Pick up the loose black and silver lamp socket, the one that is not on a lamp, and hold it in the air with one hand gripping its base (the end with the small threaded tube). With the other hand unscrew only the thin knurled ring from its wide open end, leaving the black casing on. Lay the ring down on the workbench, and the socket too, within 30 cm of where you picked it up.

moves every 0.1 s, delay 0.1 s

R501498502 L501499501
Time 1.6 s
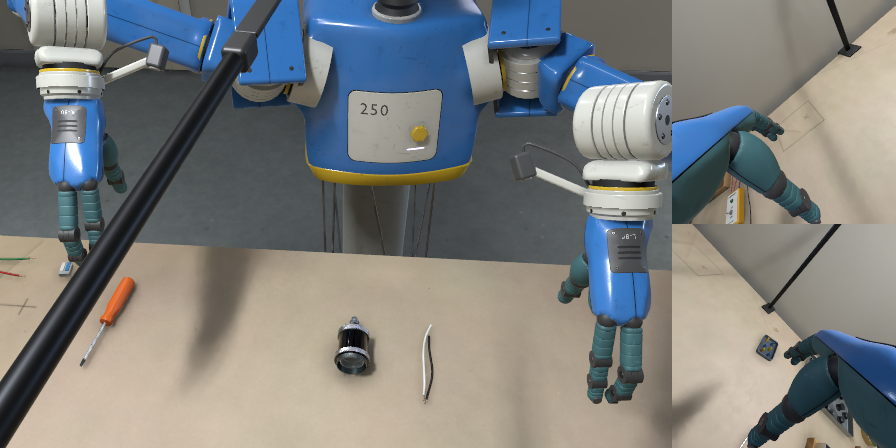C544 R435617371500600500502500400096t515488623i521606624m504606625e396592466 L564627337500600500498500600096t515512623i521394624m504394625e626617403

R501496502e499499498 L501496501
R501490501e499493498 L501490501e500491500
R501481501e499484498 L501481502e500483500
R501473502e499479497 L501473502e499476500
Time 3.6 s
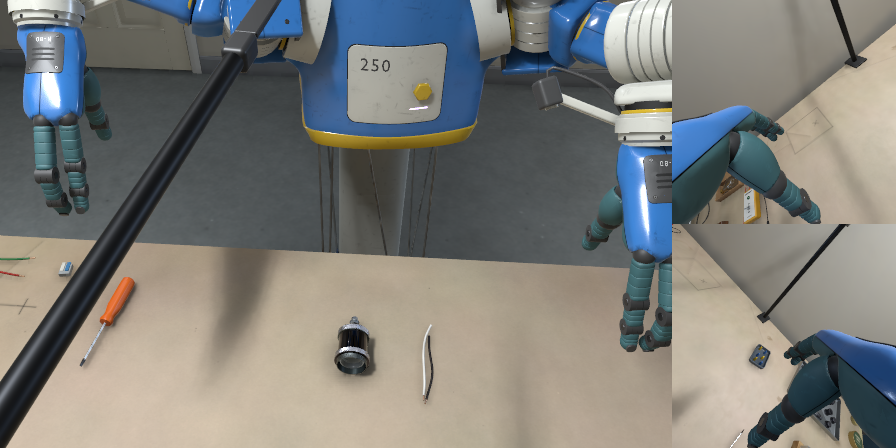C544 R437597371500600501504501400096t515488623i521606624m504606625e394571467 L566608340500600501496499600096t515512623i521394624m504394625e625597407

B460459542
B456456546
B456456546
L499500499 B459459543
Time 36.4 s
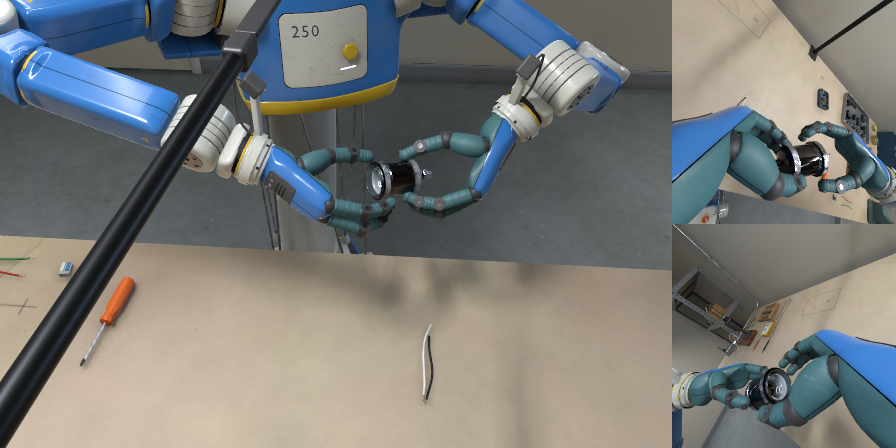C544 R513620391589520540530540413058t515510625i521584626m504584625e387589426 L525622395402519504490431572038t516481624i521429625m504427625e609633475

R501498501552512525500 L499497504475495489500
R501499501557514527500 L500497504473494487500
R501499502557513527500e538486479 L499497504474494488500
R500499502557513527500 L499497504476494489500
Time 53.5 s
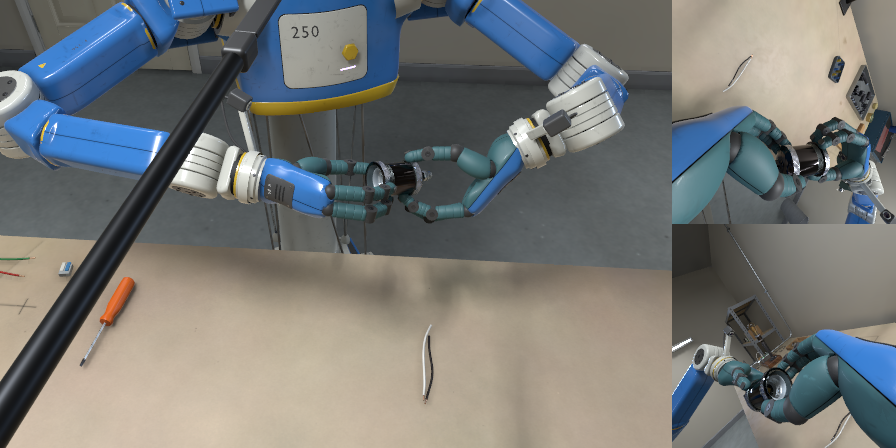C544 R512620391589522540544483412043t515517624i521576625m504575625e386625430 L525623395401494516512407535038t514481624i521429625m504427625e606632469

R499500500459490479500i500489498e570591525 L500501501520505509500
R500500500454489477500 L500501501522505510500
R501499501450488476500t500514497i500491498e574536502 L500501502523506511500
R501500501446487475500t500513498m501495499 L500502502525506512500
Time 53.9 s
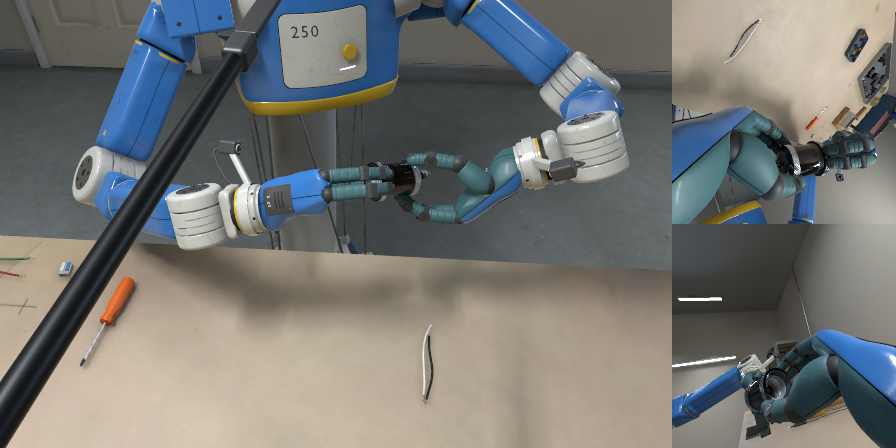C544 R512620390589521540544435437044t516517625i521576625m504575626e410662439 L525623395404479518523403512038t515481624i521429625m504427625e602633465

R500499501443487474500 L499501502526506512500
R500499501442486473500t500515498i499490499 L499501502524505511500
R500498502441486473500t500516497m500494498e541465461 L499501503520505510500
R500498502440486473500 L499500503515504508500
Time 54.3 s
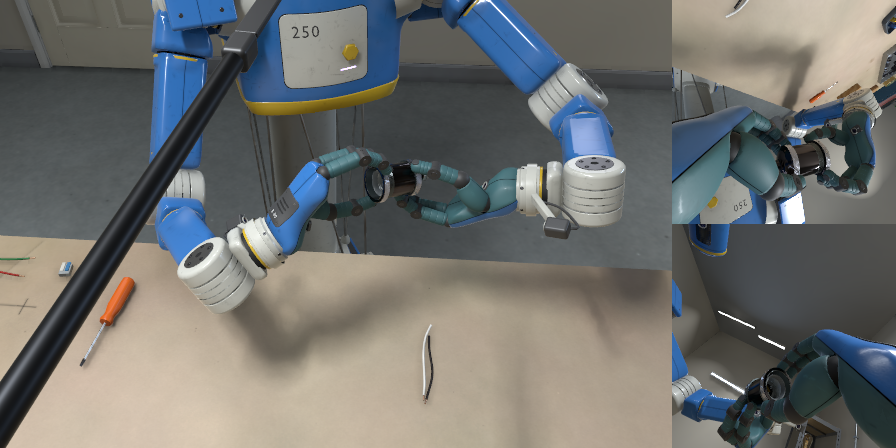C544 R512620390590520540515402516044t515517625i522576625m504575626e434663432 L525623395411457514538412473038t515481624i521428625m504427625e597637462

R499498502444487476500t501515497 L499499503510503505500
R499497502455490480500t501514498e514462473 L498498502506501502500
R499497502469493487500e501471481 L499498502
R498498501483496493500t500514498 L499498502500500500500
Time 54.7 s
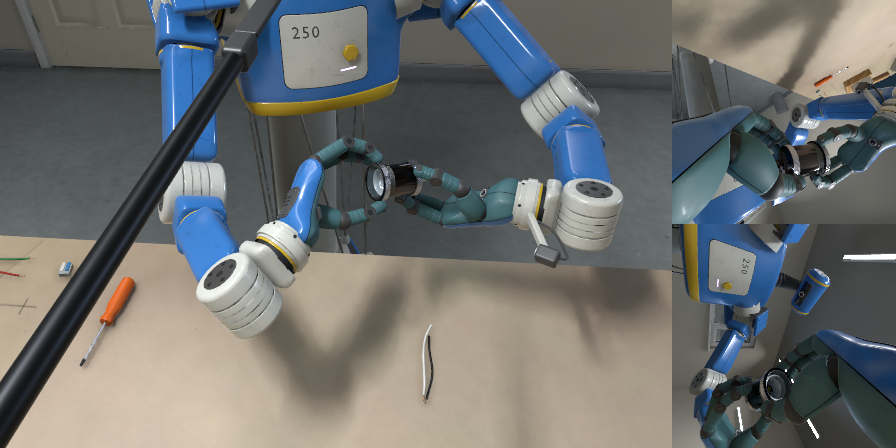C544 R512620390589520540479439576044t515517624i521576626m504575625e445648420 L525623395415448509544421457038t515481624i521429625m504427625e594639461

hold
Ri500491498 L499499501
hold
Rt500513498i500492499m500495499
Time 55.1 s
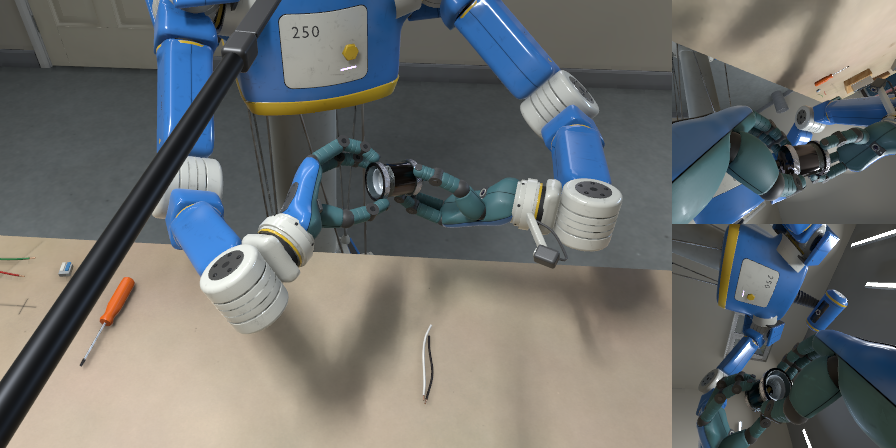C544 R512620390589520541473453584044t515517625i522575625m504575625e444644417 L525623395415448509544421457038t515481624i521429625m504427625e594639461

Rt500506500i499496500m500498500
Rt500499500i499500500m500501500
R499498502503501502500t500497500i500502500m500503500 L499498502499500499500
R499498502508502504500t500496500i500505500m500505500 L499498502496499498500
R499499501523506510500t500494500i500508500m500507500 L500497501492498496500
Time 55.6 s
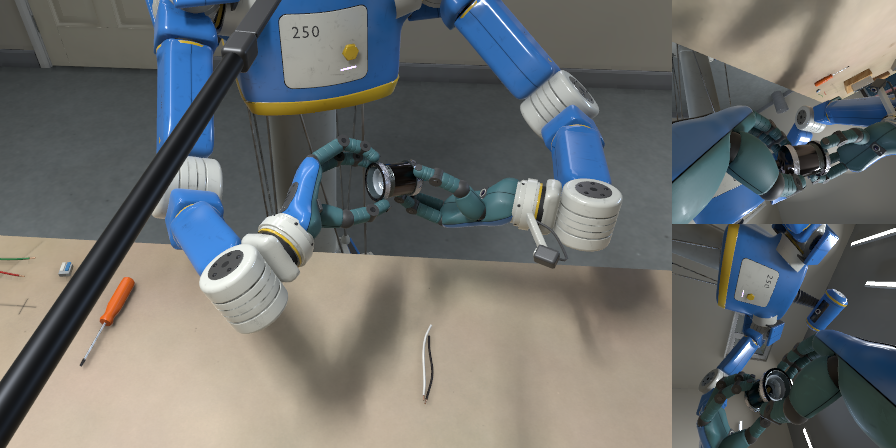C544 R512620390589521540474451583047t515515625i521577626m504577625e444644417 L525623395415448509544421457038t515481624i521429625m504427625e594639461

R500499501540510518500t500496500i500506500e482528518 L500497500487497494500
R499499502553513525500i500502500 L500496500482496492500
R498498502558513527500 L500495501477495490500
R498498502558513526500e460532535 L500494501474494488500e515487507
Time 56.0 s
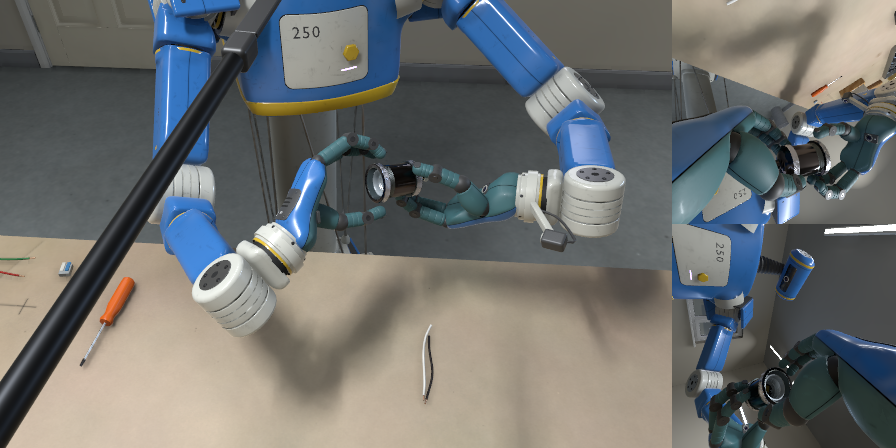C544 R512620390589522540497415553059t515510625i521584626m504583625e437654424 L525624395411456514539412472038t515481624i521428625m504427625e596637462

R499499502558514526500t500501500 L500494501473493487500
R500499502558514526500e441507526 L501495501472493487500
R500499502558514526500 L501495502473494487500
R499499501555513525500 L500495502474494488500
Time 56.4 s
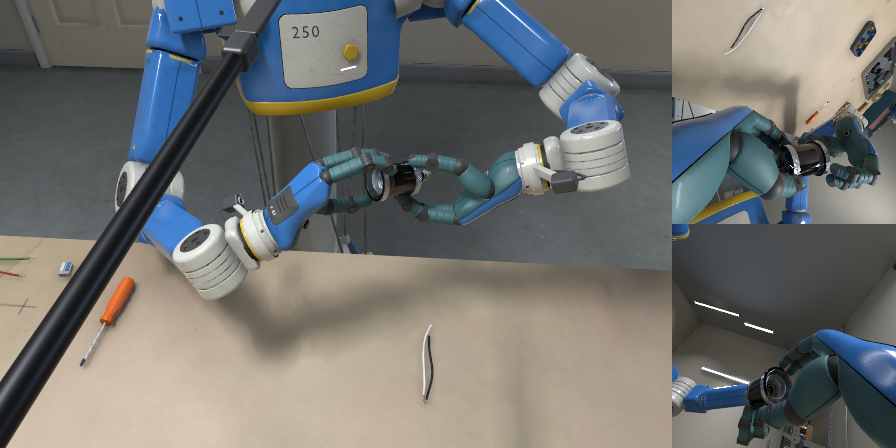C544 R512620390589522540533409476058t515510625i521583626m504583625e419663436 L525623395404478518524403509038t515481624i521429625m504427625e602633466

R500498502550513523500e426432486 L500495502476494489500
R500498502545511521500 L500496502478495490500
R500499502541510519500 L500496502481496492500
R500499501536509517500 L500497502483496493500
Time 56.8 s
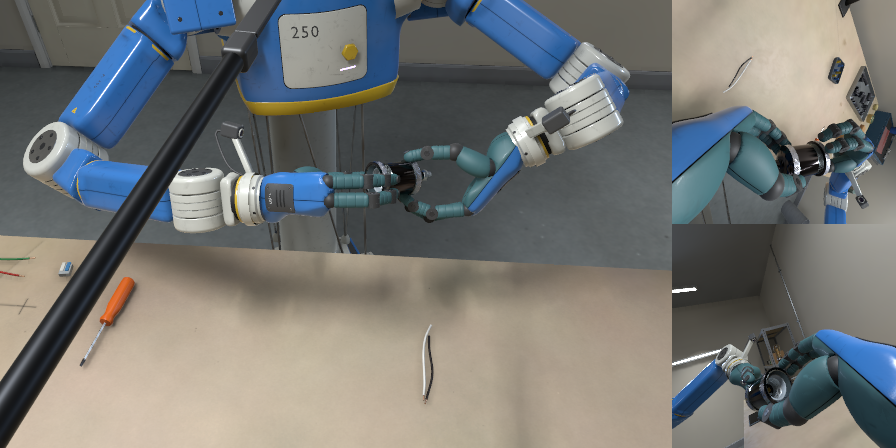C544 R512620391589521541546452425058t515511625i521583626m504583625e391640433 L525622395401496515509408539038t515481624i521429625m504427625e608631471

R500498500533509516500e489402486 L501497502484496493500
R499498500533508516500 L501496502484496493500
R499498501534508516500e506431495 L501496503484496493500
R498499500534509516500 L500497503484496493500t503471492i499517496
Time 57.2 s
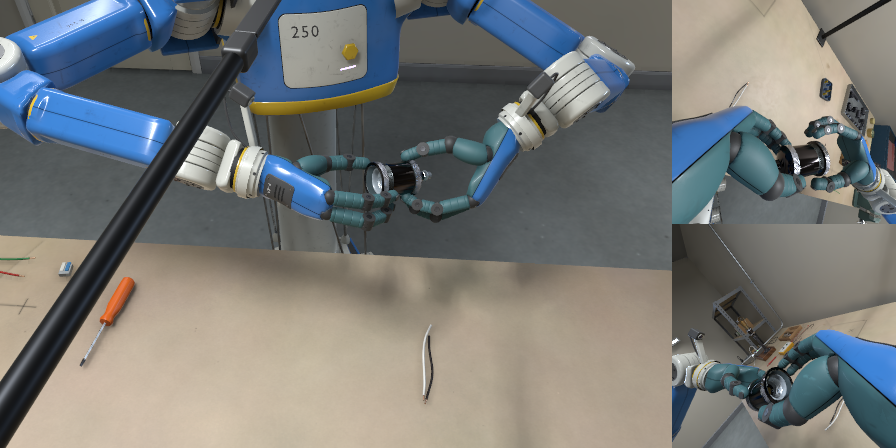C544 R512620390589521541540510409058t515511625i521583626m504583625e385602427 L525622395401511508496422562038t515481624i521429625m504427625e610630474

R499499501537509518500 L500497503483496492500
R500499500546511522500 L499496503479495490500
R501499501554513525500 L499496503474494488500
R501499501558514527500 L499497504472494488500
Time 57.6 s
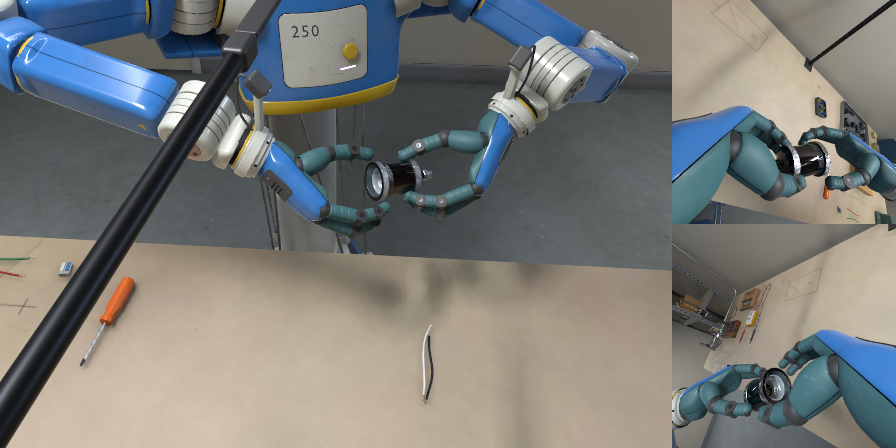C544 R512620390589520540520562424058t515511625i521583626m504583625e389584426 L525622395403523498485440578038t515481624i521428625m504427625e613629479

R501498502557513527500e538488478 L500497505474494488500
R500498502558512527500 L499497504476494489500
R500498502558513527500 L499497503479495491500
R500499502558513527500e544519475 L499498503484497493500
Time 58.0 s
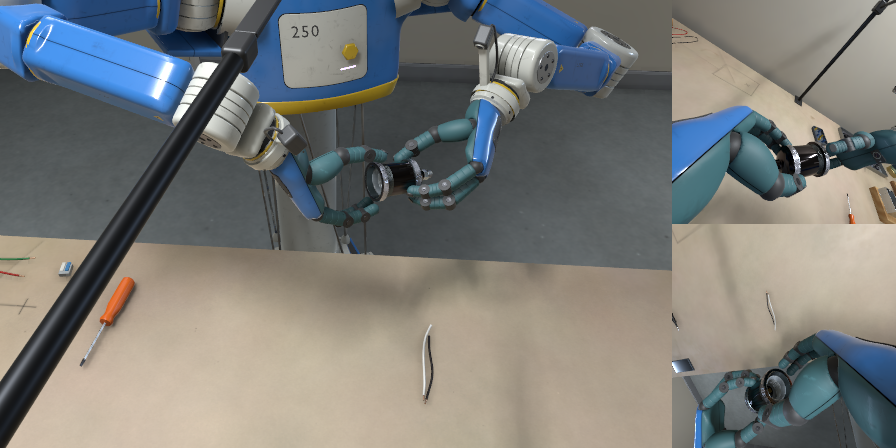C544 R512620390590520540482598491058t515511625i521583626m504583625e402579418 L525622396408535480470475592038t515481624i521428625m504427625e615631484

R500499502553512525500 L499499502490498496500
R500500502543509520500 L499498501495499498500
R499499501530506513500 L499499501498499499500
R499499502515503506500
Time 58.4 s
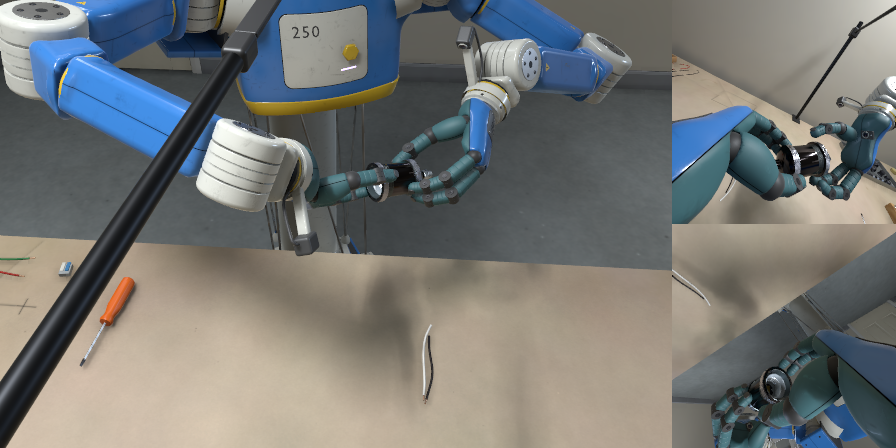C544 R512620390589521540458568559058t515511625i521583626m504583625e417585410 L525622396412537471466492594038t515481624i521428625m504427625e615635486

hold
hold
hold
R500499501496499499500t500503500i500497500m500496500 L500498501502501501500
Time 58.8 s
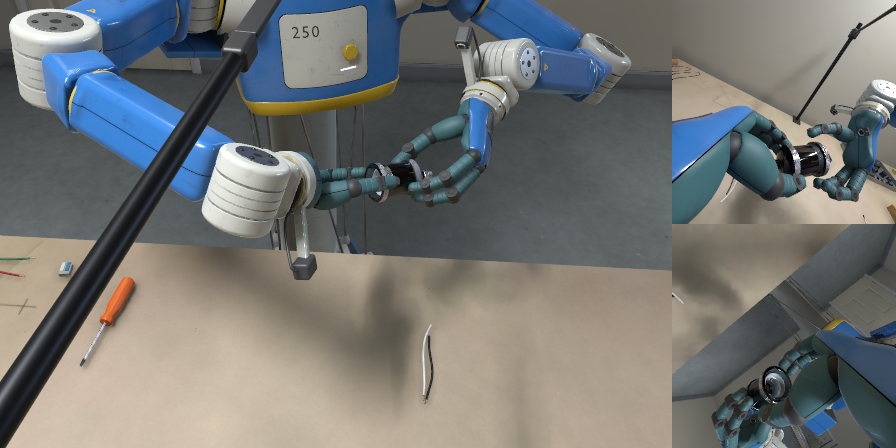C544 R512620390589520540456557569058t515511625i521583626m504583625e419587409 L525622396412537471466493594038t515481624i521428625m504427625e615635486

R500499501490498496500t500504500i500495500m500495500 L500498500505501502500
R499498501472494487500t500504500m500495500 L500499500510502505500
R499499501455490479500t500504500i500495500m500495500 L500499500514503507500
R498498502444487474500t500504500i500495500m500495500 L500499499519505509500
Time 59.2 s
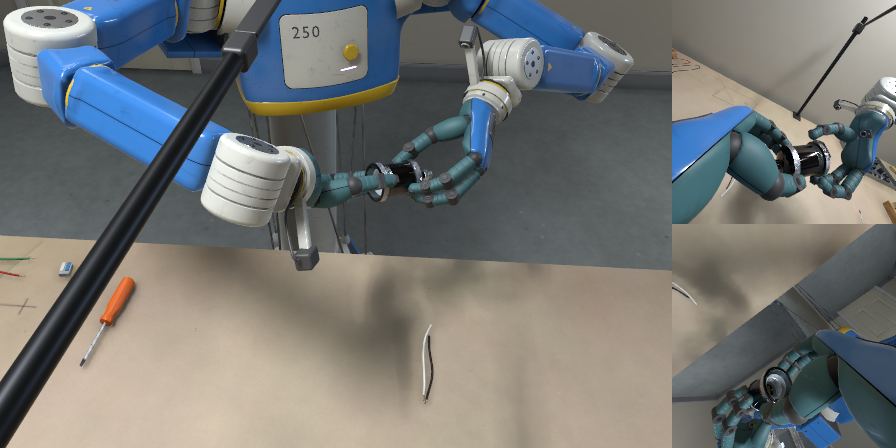C544 R512620390589521540458570558050t515514625i521579626m504579625e416586410 L525622396410536474467485593038t515481624i521428625m504427625e615633485

R498498502442486474500t500504500i500500499 L500499499523506511500
R498498501442486473500t500505499i500497499m500499499e458500522 L500500498526506512500
R499498500442487473500t501516497i499489498m501496498 L500500498528506513500
R499499500443487473500t501526494i499482497m501491498 L500501498528506513500
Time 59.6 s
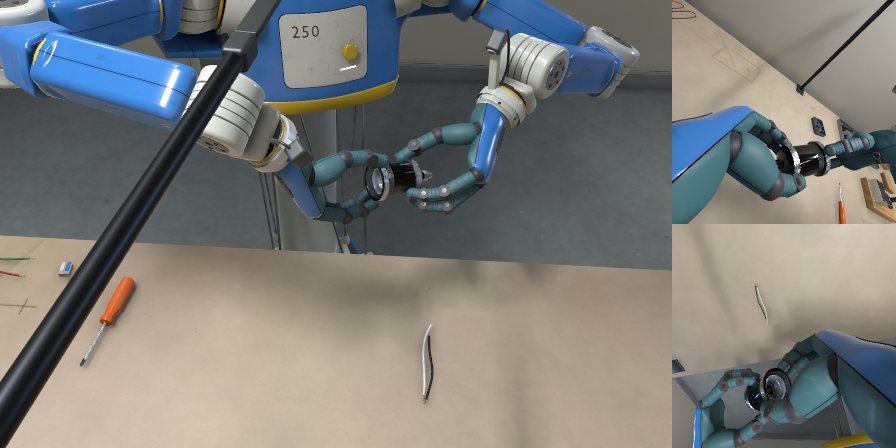C544 R512620390589521541485597483046t516516625i521578625m504576626e400584418 L525622395405528491478454586038t515481624i521428625m504427625e615629481

R499499501443487473500t502528493i499481496m501490497 L500501499527506513500
R499499501446488475500t502528493i499481496m500489498 L500501500525506512500
R499498502449488476500t502525494i499483497m500490498 L500500500524506511500
R500499502455489478500t501523495i499484497m500491498 L500501500522505510500
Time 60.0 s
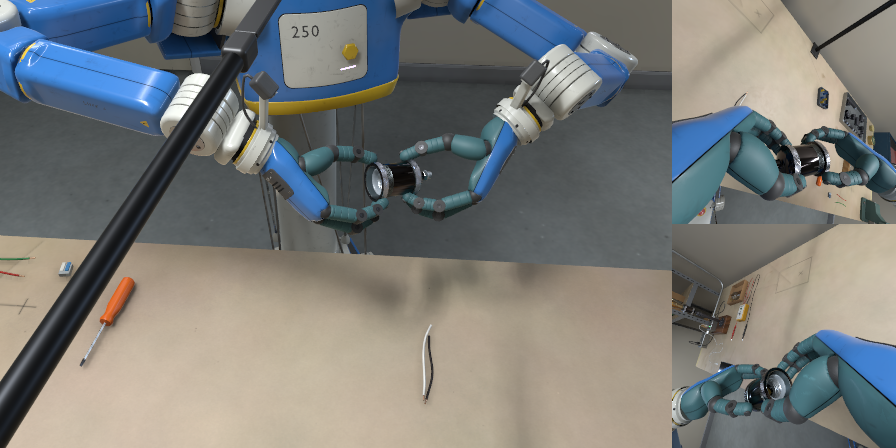C544 R512620390589521541523555420043t516518624i521576625m504575625e387591425 L525622395401512506495423564038t516481624i521428625m504427625e611629475

R501500501461491481500t501520496i500486498m501492498 L500501500519504509500
R501500501465492483500t500517497i500488498m501494498 L500501500516504508500
R501500501465492483500t500515497i500489498 L500500500516504508500
R500500501463491481500t500513498i499491499m500495499 L500501500518504508500
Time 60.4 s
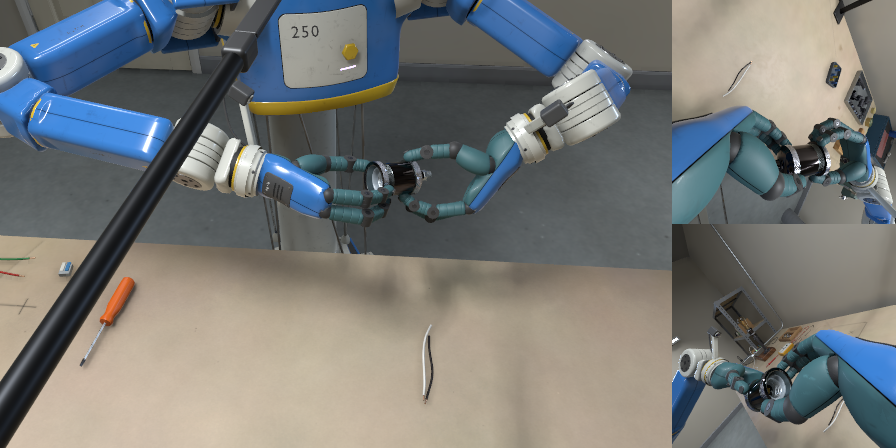C544 R512620390589522540542496410043t516517624i522576625m504575625e384615429 L525622395401497514509409541038t515481624i521429625m504427625e608630471

R499500500461490480500e557613527 L499501500519504509500
R499500500457489478500 L499501501521505510500
R500500501453488477500t500514498i499490499e577563514 L500501501522505511500
R501500501449488476500 L500501502524506511500
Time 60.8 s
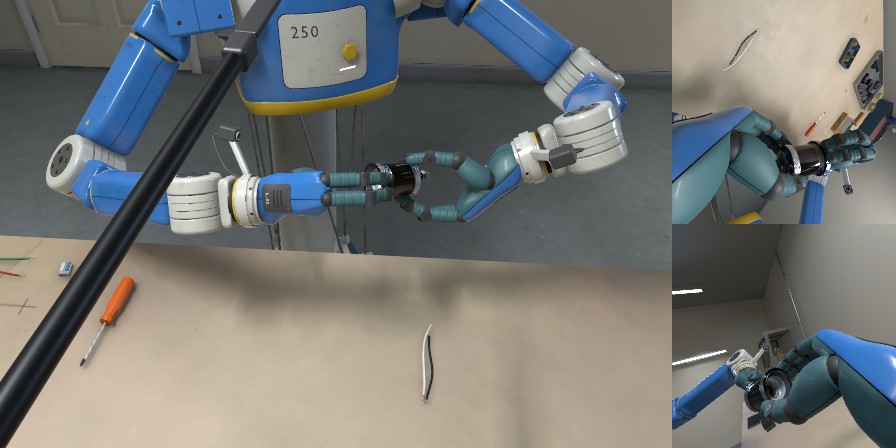C544 R511620390589522540545441433044t515517624i521576626m504575625e403657438 L525623395403481517522404515038t516481624i521428625m504427625e604632467

R501499501445487475500 L500502502525506512500
R500499502443487474500t500512498i500491498e559491475 L499501502525506512500
R500499502442486473500 L499501502524506511500
R500498502441486473500 L499500503520505509500
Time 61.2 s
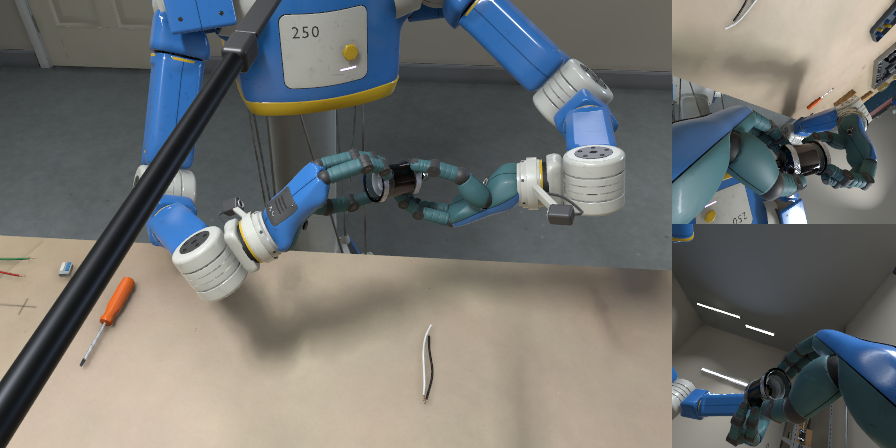C544 R512620390589521540523403498044t515517624i521576626m503575626e430665435 L525623395409461514536409481038t516481624i521428625m504427625e599635463

R500498502440486473500t500513498e534456460 L499500503515504507500
R500498502445487476500t500515498i499490499 L499499503510502505500
R499498501456490481500t500515497e511462473 L499499502505501503500
R499497502470493487500m501494498e501472481 L498498502502501501500
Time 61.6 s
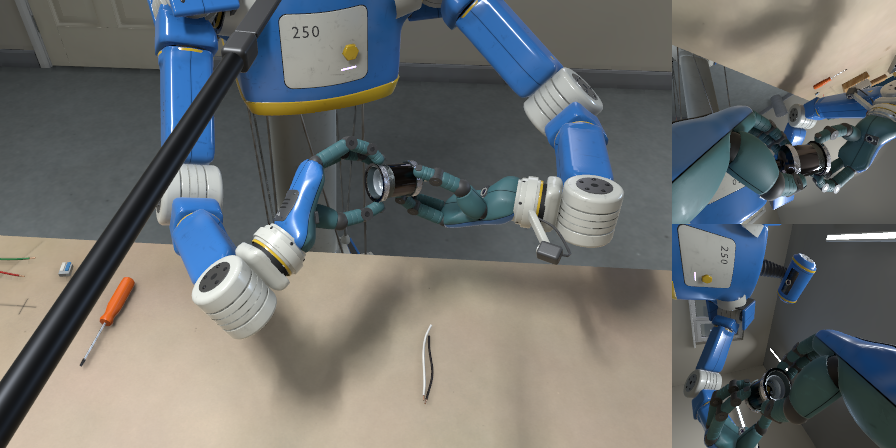C544 R512620390589520540485429569044t515517624i521576625m503575625e444651421 L525623395415449509544420459038t516481624i521428625m504427625e595638462

R498498501484497494500 L498498502
R498498501
hold
Rt500516498i500489498
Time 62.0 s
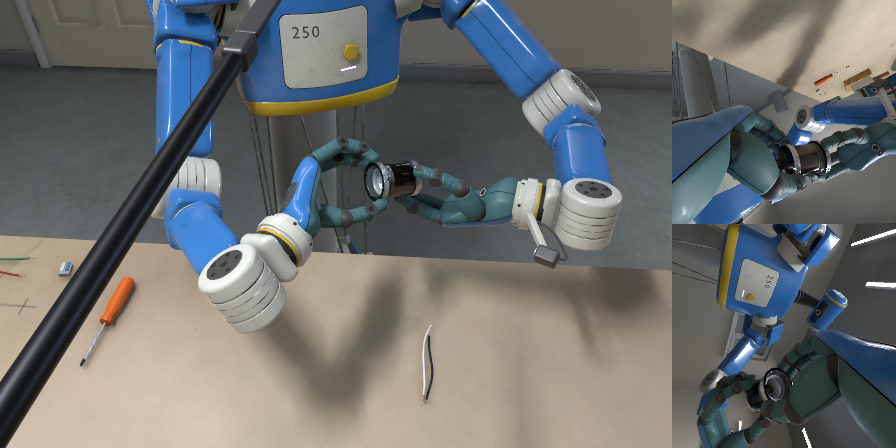C544 R512620390589520540473453584044t515517624i521576626m504575625e444644417 L525623395415448509544421457038t516481624i521428625m504427625e595638462

Rt500514498i500490498m500495499
Rt500506499i500496499m500498499 Lt501471492i499518495
R499498501501500500500t500499500i499501500m500501500
R499498501504501502500t500497500i499503500m500503500 L499498502498499499500
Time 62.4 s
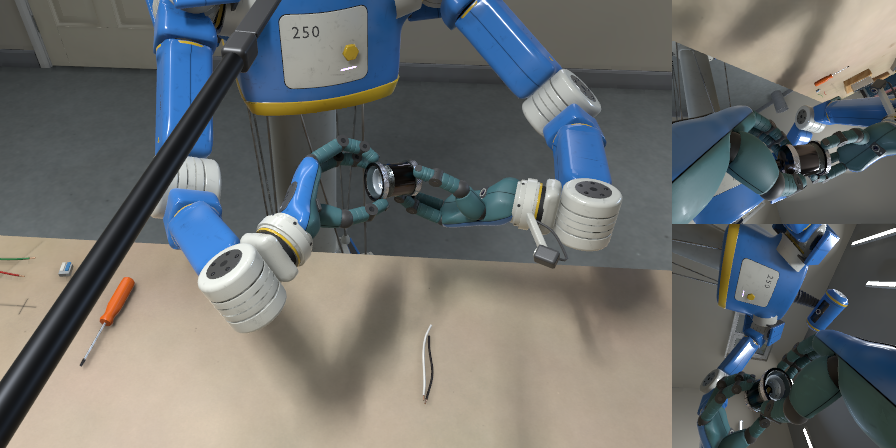C544 R512620390589521540473453584045t515516624i522576625m504576625e443644417 L525623395415448509544421457038t516481624i521428625m504427625e595638462

R500498501509502504500t500496500i500505500m500505500 L500498501496499498500
R500499502524506511500t500494500i500507500m500507500 L500498501491498496500
R500499502541510519500t500496500i500505500m500505500 L500497501487497493500
R498499502554513525500i500502500e471538529 L500495501481495491500
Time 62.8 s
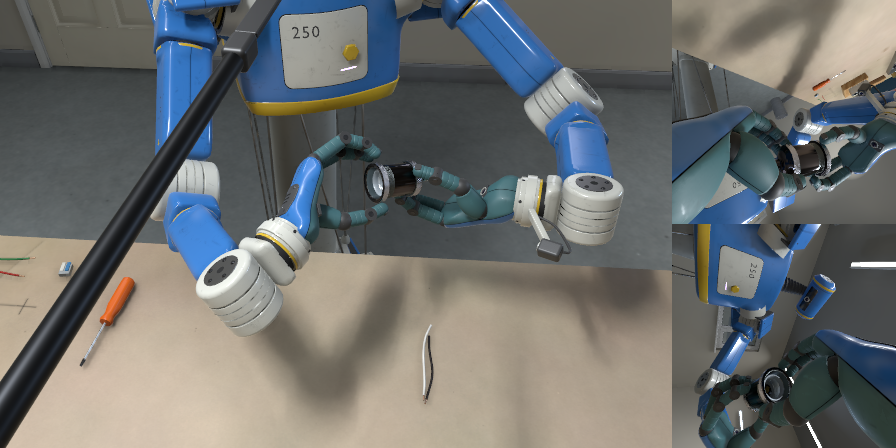C544 R512620390589521540483433573056t515511624i521583626m504582625e442647418 L525624395413452511542417464038t516481624i521428625m504427625e596638462

R498498502558514527500 L500494500476494489500
R498499502558513526500 L500495501474494488500
R499499502559514526500e450522532 L500495501473494487500e515488509
R499498501559514526500 L501495501472494487500
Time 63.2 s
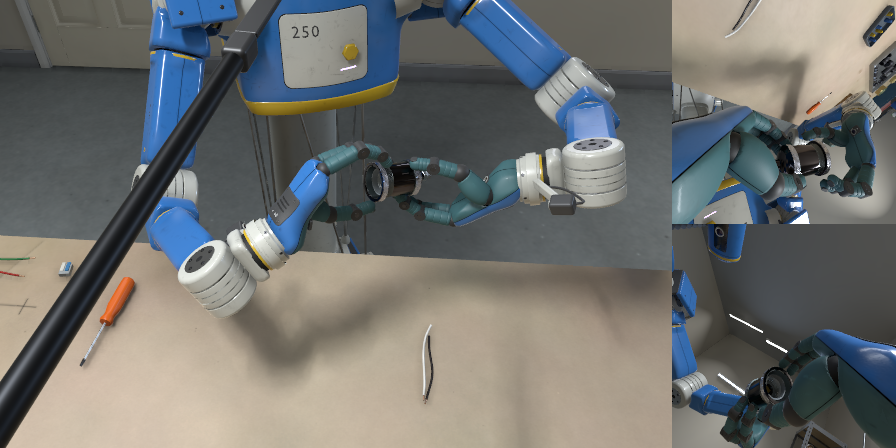C544 R512620390589522540522402504059t515510624i521584626m504583625e430661431 L525623395406469517530405496038t516481624i521428625m504427625e600634464

R499498501557514526500e429483513 L501495501472493487500
R499498501554513525500 L500495502474494488500
R500499502550512523500e426429486 L500495502477494489500
R501499503545511520500 L500495502479495491500
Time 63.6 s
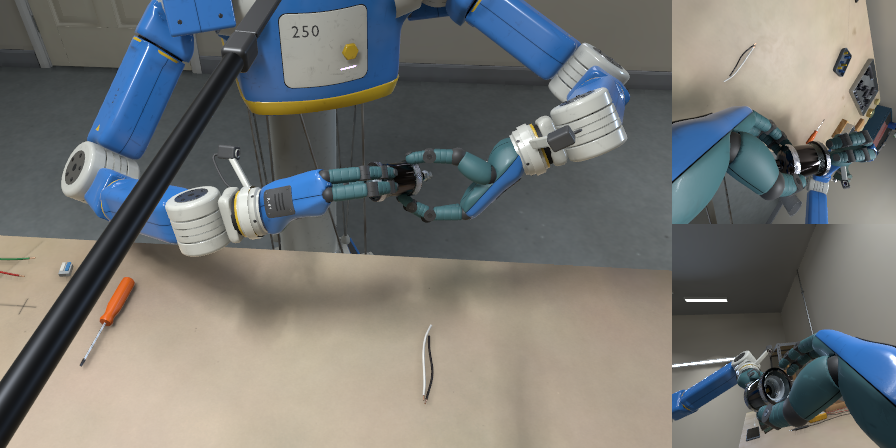C544 R512620390589521541545439434059t515510624i521584626m504583625e404656437 L525623395402492516513406533038t516481624i521428625m504427625e606630469

R500499501540510519500 L501496502481495492500
R499499501535509517500 L501497502483496493500
R499498500533509516500e490400486 L501497502484496493500
R499498501534509516500e501415492 L501496503484497493500
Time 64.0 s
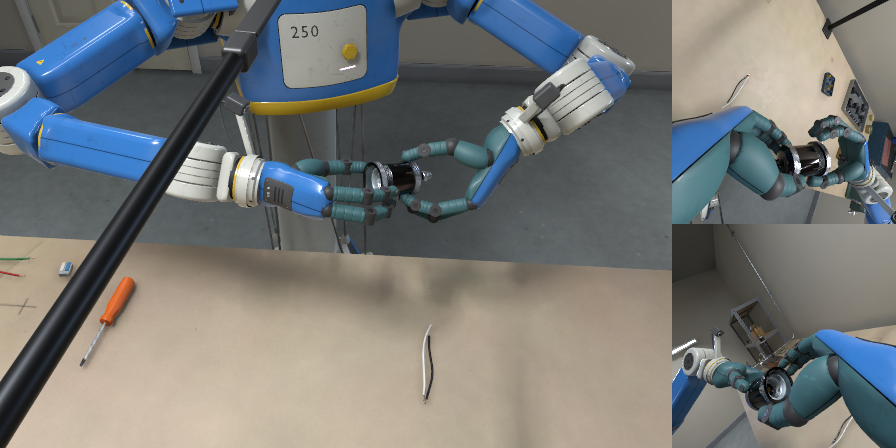C544 R512620390589521541543493410059t515510624i521584626m504583625e385618429 L525622395401506510500417556038t515481624i521428625m504427625e610629473

R499498500535509516500 L500496503484496493500
R499498500535508516500e511450496 L500496503484496493500
R500499500540509519500 L499498503481495491500
R500499501548511523500 L499497503477495489500
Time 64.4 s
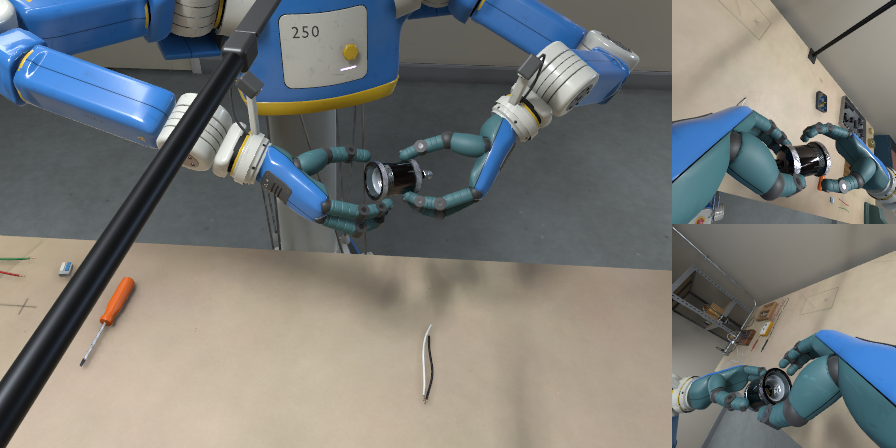C544 R512620390589520540529543414059t515510624i521584626m504583625e386590427 L525622395402517502490432572038t515481624i521428625m504427625e613629477

R500499501555513526500 L499496504474494488500
R500499502557514527500 L500497504473494488500
R501499502558513528500 L499497504474494488500
R501498502558513528500 L499497504476495489500
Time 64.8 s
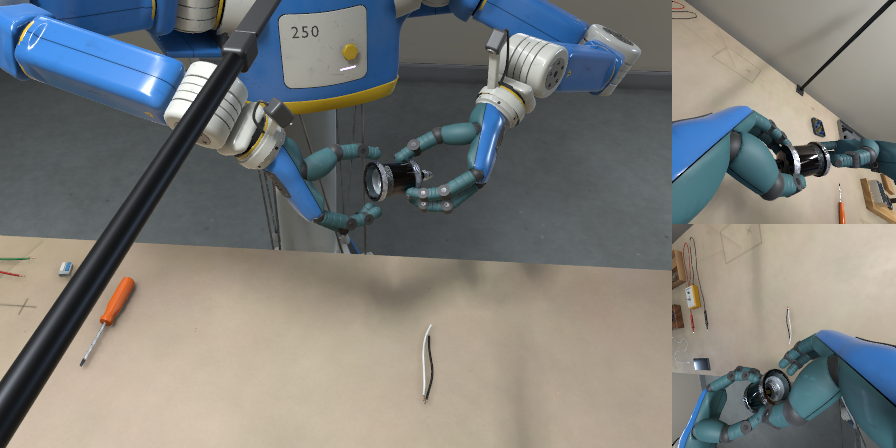C544 R511620390590520539494594466059t515510624i521584626m504583625e395580422 L525622396406531486474464590038t515481624i521428625m504427625e615629482

R501498502558513527500 L499497503480495491500
R500499502557513526500e543521475 L500498502485496494500
R500499502551511523500 L499498502491498496500
R499500501541509519500
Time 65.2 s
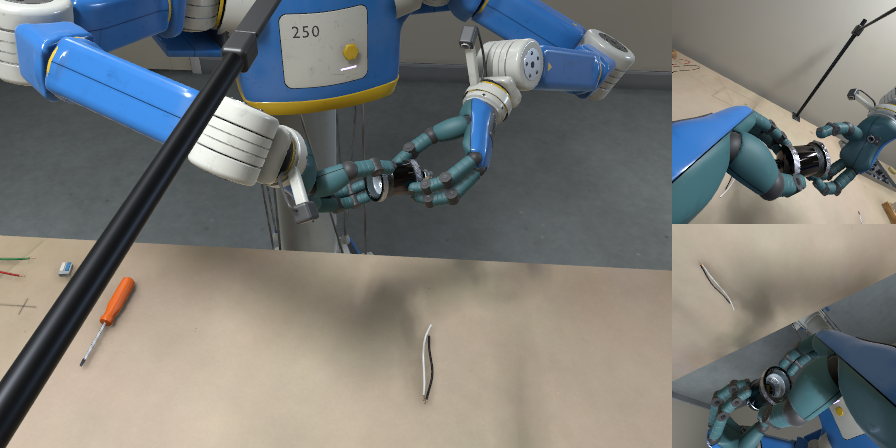C544 R512620390590521539462581544059t515510624i521584626m504583625e411581413 L525622396411536472466490594038t515481624i521428625m504427625e615633486

R499499501526505512500
L499499502499500500500
R499498503503500501500
hold
